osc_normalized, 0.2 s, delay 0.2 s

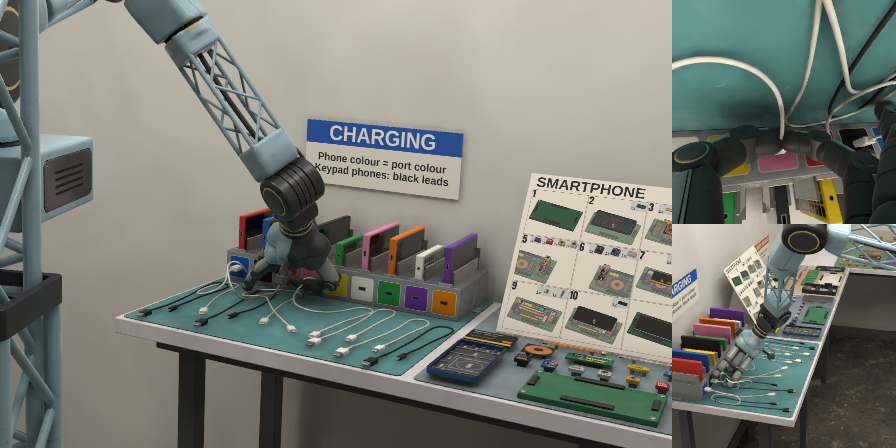R 770 -302 23, 63 0 -78, 19 97 16, 0, tips 0 -12 156, 30 101 174, 0 6 158, -30 98 175. Camera -938 -542 495, 97 10 -20, 12 -99 5

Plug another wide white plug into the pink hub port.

[-0.019, 0.004, 0.002, 0.000, 0.000, 0.000, 0.70, 0.000, -0.020, 0.001, 0.000, 0.015, -0.013, 0.000, 0.009, 0.000, 0.000, 0.030, -0.021]
